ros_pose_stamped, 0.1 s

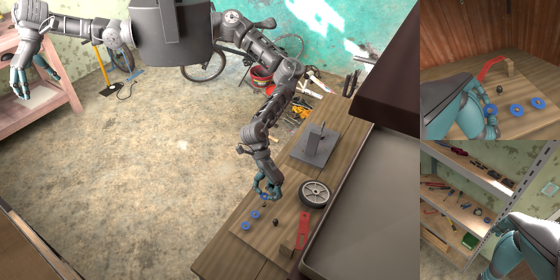R 455 -396 403, 9 12 -99, 85 -53 1, 96, tips 15 -12 123, 21 106 124, 4 106 125, -13 107 122. L 699 294 55, 32 -24 -92, -66 -75 -3, 12, tips 18 -27 107, 18 -65 108, 6 -44 65, -10 -41 58. Base. Camera 1237 128 882, -71 -1 -70, 5 100 -6
right_pose: {position: {x: 0.4545, y: -0.3960, z: 0.4033}, orientation: {x: -0.873, y: -0.482, z: -0.068, w: 0.029}}
right_gripper: {position: 0.0960}
right_thumb: {thumb_x: 0.0149, thumb_y: -0.0120, thumb_z: 0.1231}
right_index: {index_x: 0.0211, index_y: 0.1056, index_z: 0.1242}
right_middle: {middle_x: 0.0039, middle_y: 0.1063, middle_z: 0.1253}
right_ring: {ring_x: -0.0125, ring_y: 0.1067, ring_z: 0.1216}
left_pose: {position: {x: 0.6988, y: 0.2939, z: 0.0552}, orientation: {x: 0.915, y: -0.350, z: 0.195, w: 0.059}}
left_gripper: {position: 0.0120}
left_thumb: {thumb_x: 0.0178, thumb_y: -0.0274, thumb_z: 0.1065}
left_index: {index_x: 0.0180, index_y: -0.0653, index_z: 0.1081}
left_middle: {middle_x: 0.0064, middle_y: -0.0435, middle_z: 0.0655}
left_ring: {ring_x: -0.0097, ring_y: -0.0411, ring_z: 0.0584}
base: {forward: 0.0000, left: 0.0000, turn_left: 0.000}

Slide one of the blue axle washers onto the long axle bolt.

right_pose: {position: {x: 0.4539, y: -0.3957, z: 0.4028}, orientation: {x: -0.873, y: -0.482, z: -0.067, w: 0.030}}
left_pose: {position: {x: 0.6703, y: 0.3221, z: 0.0841}, orientation: {x: 0.915, y: -0.348, z: 0.194, w: 0.058}}
left_gripper: {position: 0.0087}
left_thumb: {thumb_x: 0.0168, thumb_y: -0.0284, thumb_z: 0.1055}
left_index: {index_x: 0.0180, index_y: -0.0613, index_z: 0.1071}
left_middle: {middle_x: 0.0064, middle_y: -0.0445, middle_z: 0.0654}
left_ring: {ring_x: -0.0097, ring_y: -0.0421, ring_z: 0.0584}
